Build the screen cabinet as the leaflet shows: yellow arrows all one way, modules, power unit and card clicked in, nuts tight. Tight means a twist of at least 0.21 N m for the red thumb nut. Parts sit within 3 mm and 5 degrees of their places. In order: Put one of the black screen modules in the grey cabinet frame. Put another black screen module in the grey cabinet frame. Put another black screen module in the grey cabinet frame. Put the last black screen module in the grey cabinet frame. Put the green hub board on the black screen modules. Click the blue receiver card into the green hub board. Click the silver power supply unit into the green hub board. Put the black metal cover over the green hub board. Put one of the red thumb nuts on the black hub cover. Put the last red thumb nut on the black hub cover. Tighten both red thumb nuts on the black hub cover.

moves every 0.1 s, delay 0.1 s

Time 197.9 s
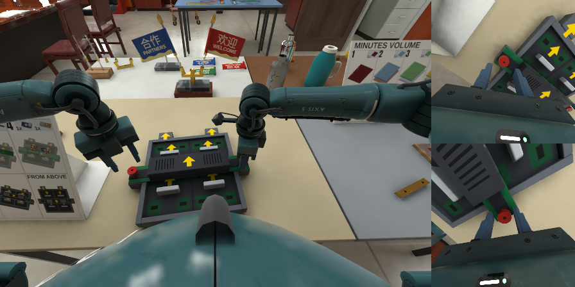C548 R520609328500600500505500600042e591540307 L439593317500600500583499556046e375533276 E500549

R500500500500448500500
R500500500500448500500
R500500500500447500500
R500500500500447500500e498495501
R500500500500448500500
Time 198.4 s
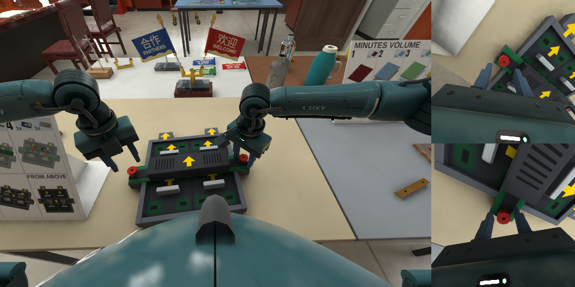C548 R520609328500600500420500560042e590539307 L439593317500600500583499555046e375533276 E500549

R500500500500448500500
R501500500500448499500
R500500500500448499500
R500500500500448500500
R500500500500450500500
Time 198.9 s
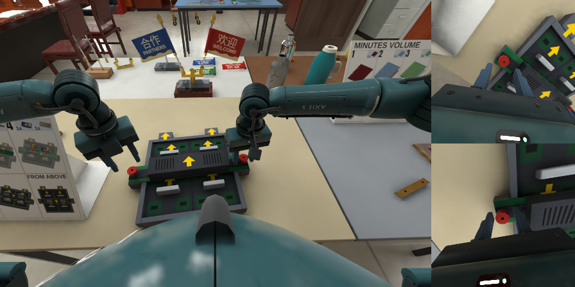C548 R520609328500600500405500468042e590537307 L439593317500600500583499556046e375533276 E500549

R500500500500462500500e500496501
R500500500500477500500
R500500500500490500500
hold
hold
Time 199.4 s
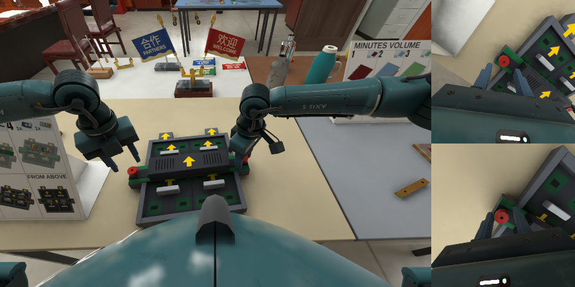C548 R520609328500600500439500421042e590536307 L439593317500600500583499556046e375533276 E500549

R500498501500500500494 L499509502500500500494
R501497503 L499517504
R501497503 L499522503
L500522502
L500519500
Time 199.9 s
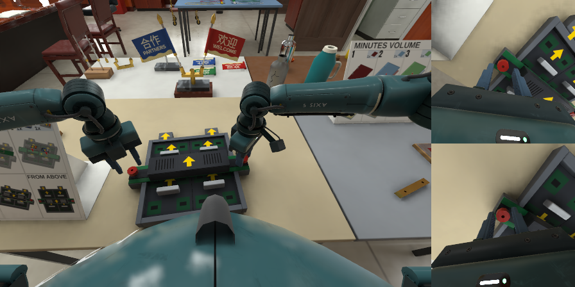C548 R520608328500600500439500421036e590536307 L439599318500600500583499556040e376535277 E500549

L500513500
L500506500
L500502500
hold
R500500500500500500464 L500500500500500500460
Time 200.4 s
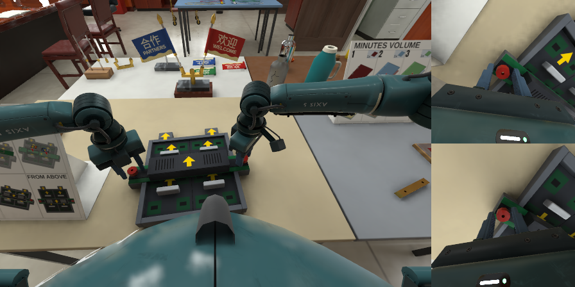C548 R520608329500600500439500421036e590536307 L439606318500600500583499556040e376537278 E500549

hold
hold
hold
hold
hold
R500500500500504500500 L500500500500503500500
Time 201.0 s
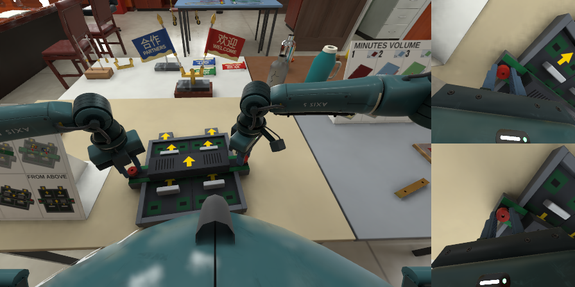C548 R520608329500600500439500421026e590536307 L439606318500600500583500556026e376537278 E500549

R500500500500522500500 L500500500500518500500
R500500500500542500500 L500500500500534500500
R500500500500552500500 L500500500500542500500e501497502
R500500500500554500500 L500500500499544500500
R500500500500554500500 L500500500499544500500
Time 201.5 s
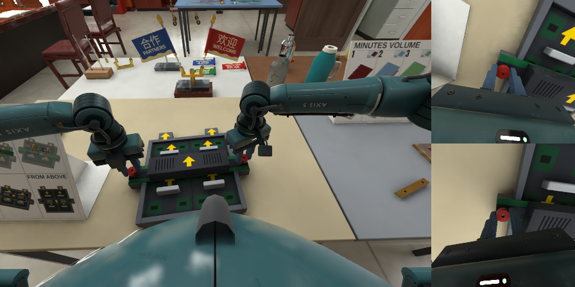C548 R520608329500600500408500461026e590537307 L439605318500600500599500517026e376537278 E500549

R500500500500554500500 L500500500500544500500
R500500500500553500500e501498500 L500500500500544499500
R500500500500553500500 L500500500500544499500
R500500500500554500500 L500500500500543500500e499497501
R500500500500554500500 L500500501500543500500
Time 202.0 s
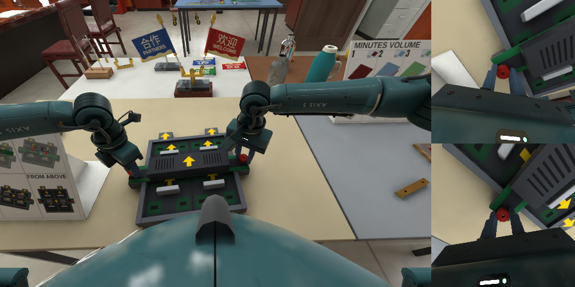C548 R520608329501600500417501556026e590537307 L439605318500600500579500439026e376537278 E500549

R499500500501554500500 L500500501500544499500
R499500500501554500500 L500500501500544499500
R499500500500554501500 L500500501500544500500
R499500500500554501500e502504499 L499500501500544500500e501496501
R499500501501554500500 L499500501500544500500
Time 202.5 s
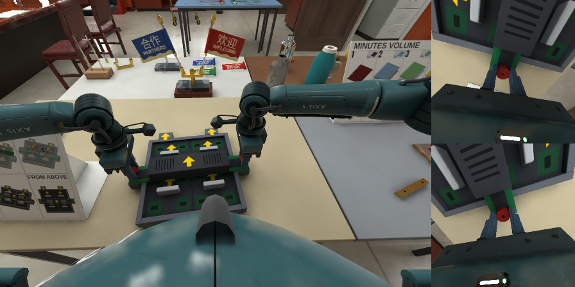C548 R520608328500600499503501600026e590539307 L439606318500600500510500401026e376537278 E500549

R499500501501554500500 L499500501500543500500
R500500501500554500500 L499500501500543499500
R500500501500553500500e500501500 L499500501499544499500
R500500501501553500500 L499500502499544500500
R500500501501554500500 L499500502500544500500e501496501
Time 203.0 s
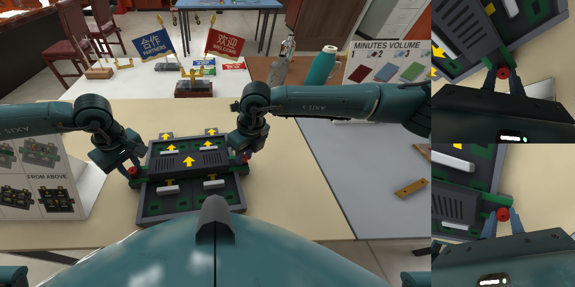C548 R520608328500600499586500551026e591540307 L439606318500600500435500424025e376536278 E500549

R500500501500554500500 L499500502500543500500
R500500501500554500500 L499500502500543500500
R500500501501554500500 L500500502500544500500
R500500501500554500500 L500500502500544500500
R500500501500554500500e500500500 L500500502500544500500
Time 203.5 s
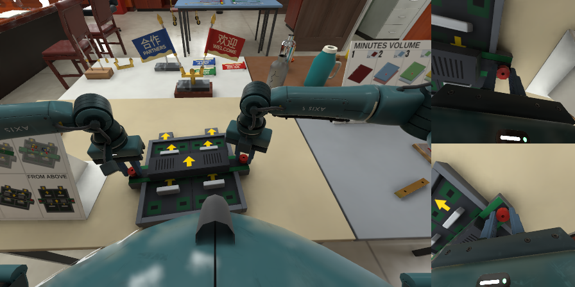C548 R520608328500600500590500456026e591542307 L439606318500600500400500495025e376535279 E500549

R500500501500554500500 L500500502500543499500
R500500501500554500500 L501500502500543499500e501496501
R500500501501550500500 L501500502500541500500
R501500501500532500500 L501500502500526499500
R501500501500512500500
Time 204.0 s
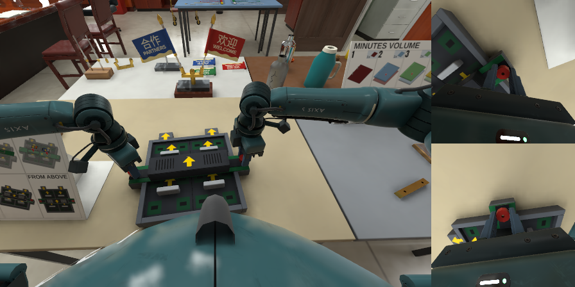C548 R520608328500600500513500401026e591543306 L439606318500600500427500568025e377534279 E500549

L501500502500501500500
hold
L500500500500500500500
hold
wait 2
R501500501500478500515 L501500501500478500514
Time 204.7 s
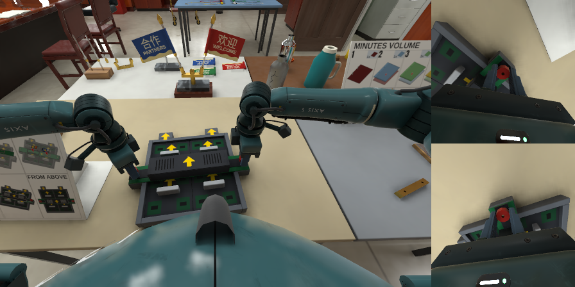C548 R520608328500600500502500400026e591544306 L439606318500600500433500574025e377534279 E500549

R501500501500455500511 L501500502500455500512
R500501500500446500500 L501500502501446500500
R500501499500447500500 L501500500500447500500e499500499
R500500499500447500500 L500500500500447500500
R500500500500447500500e499494501 L500500500500446501500
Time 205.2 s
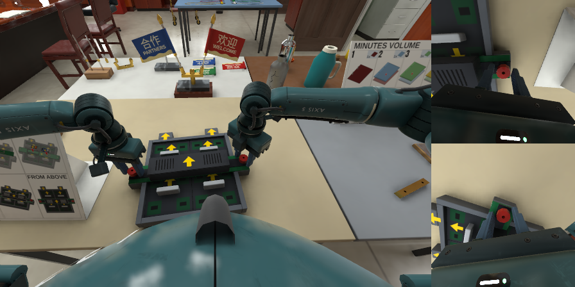C548 R520608329500600499574500433037e591543306 L439606318500600500400500502037e377535279 E500549

R500500500500447500500 L500500500500446501500
R500499500500446500500 L500500500500447500500
R500500499500446500500 L500500500500447500500e500499499
R500500500500447500500 L500500500500446501500
R500500500500447500500 L500500500501446501500
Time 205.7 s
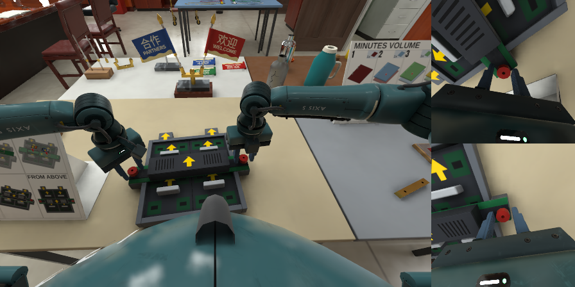C548 R520608328500600500597500525037e591541307 L439606318500600500444500417037e377536279 E500549

R500500500500447500500 L500500500501447500500
R499500500500447500500e499495501 L500500500500447500500e501500499
R499500500500447500500 L500500500500446500500
R500500500500446500500 L500500500500446501500
R501500500500446500500 L500500499500447501500
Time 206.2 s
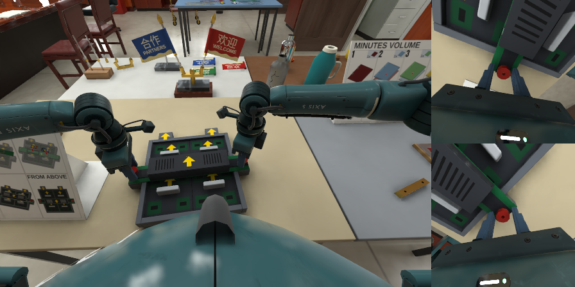C548 R520608328500600500532500595037e590539307 L439606318500600500539500408037e376536278 E500549

R501500500500447500500 L500500500500447501500e500499501
R500500500500447500500 L500500500500447500500
R500500500500447500500 L500500501501446500500
R500500500500447500500e498495501 L500500500501446501500
R500500500500447500500 L500500500500447501500
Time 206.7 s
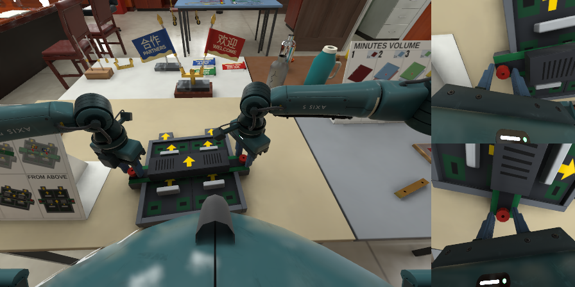C548 R520608328500600500438500579037e591539307 L439606318500600500599500483037e376537278 E500549

R499500500500447500500 L500500500500447500500e500500500
R500500500500447499500 L500500500500446500500
R500500500500454500463 L500500500500454500463
R500500500500490500500 L500500500500491500500
R500500500500530500500 L500500500500530500500e500496501
